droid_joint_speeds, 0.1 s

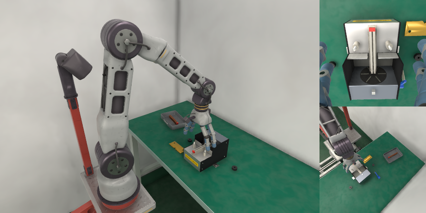R joints 9 5 126 0 49 -99, 695 -58 139, 0 0 -100, 0 100 0, 126, tips 19 -74 146, 18 74 147, -18 74 147, -18 -73 147. Torso joints 305. Base. Camera 119 -625 715, 48 74 -46, 83 -56 -3

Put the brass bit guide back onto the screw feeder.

[-0.07, 0.01, 0.02, 0.00, -0.03, 0.15, 0.00, 0.001, 0.033, 0.000, 0.000, -0.012, -0.003, 0.000, -0.017, 0.001, 0.000, 0.017, 0.001, 0.000, 0.000, 0.000, 0.00]
